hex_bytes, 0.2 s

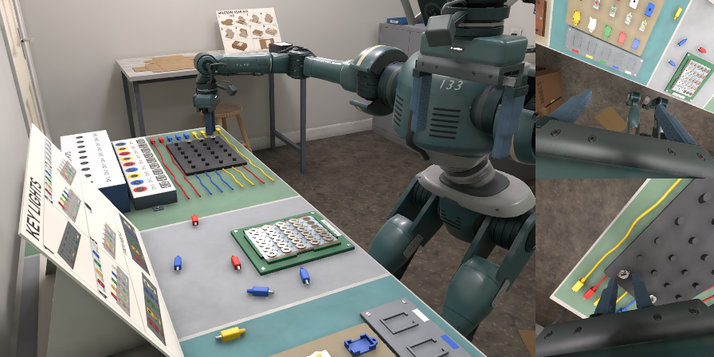R -194 457 1406, 0 100 1, -16 1 -99, 26. L 233 193 553, 0 100 0, -54 0 84, 110. Base. Camera 501, -1 41 91, 100 3 0

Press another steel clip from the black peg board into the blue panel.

80080084D8008007E2C2B800800800800800800000800800800
